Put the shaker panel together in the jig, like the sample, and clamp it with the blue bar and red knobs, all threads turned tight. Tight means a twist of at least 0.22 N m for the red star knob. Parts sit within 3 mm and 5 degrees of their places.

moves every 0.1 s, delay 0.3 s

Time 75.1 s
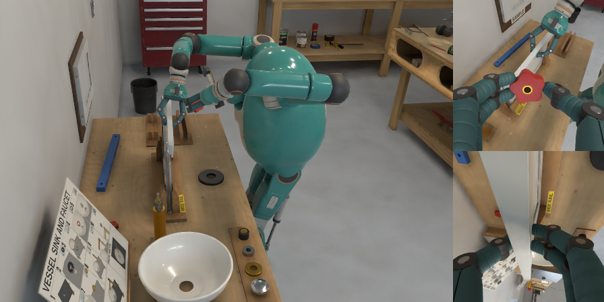C531 R451699626489585449596523518013t500479644i512510646m488508645e460654731 L480653575450560563579500562034t500526645i512476646m488474646e581629554

R499501502501499495500
R500502502501499495500
R500501501500499496500
R498501501500501497500
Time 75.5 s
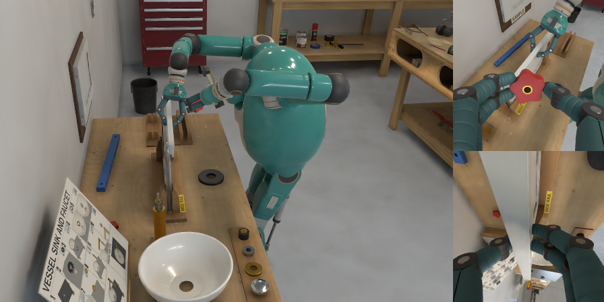C531 R451699627493586449596519519013t500479644i512510646m488508645e460656731 L480653575451560563579500562034t500526645i512476646m488474646e581628554

R495501500501502498500
R494501498501503499500
R495500497
R496499497499500500500
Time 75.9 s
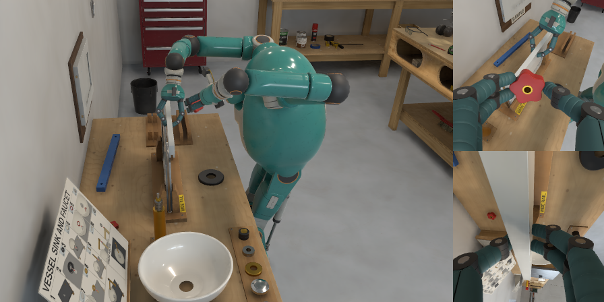C531 R451700627498586449597513519013t500479644i512510646m488508645e460657731 L480653575451560563579500562034t500526645i512476646m488474646e581628554

R496499497499498500500
R495500498500497500500
R495501499500497500500
R497503500
